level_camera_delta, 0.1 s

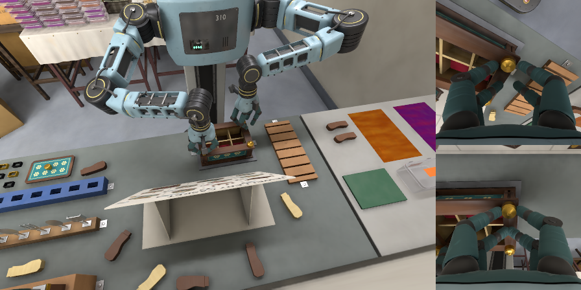R -55 601 410, -1 100 9, -98 1 -18, 17, tips 18 -16 129, 19 18 131, -19 5 126, -19 -5 126. L 105 597 519, 6 99 -8, 79 0 62, 29, tips 19 22 130, 19 -23 131, -19 -16 129, -19 16 129. Base. Camera 691, 0 82 57, 100 1 0

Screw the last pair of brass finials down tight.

R499503500501501501485t501525488i498458471m500473480r500526481 L501499501500485500501t500501501i500500500m500494502r500507502 B500500500
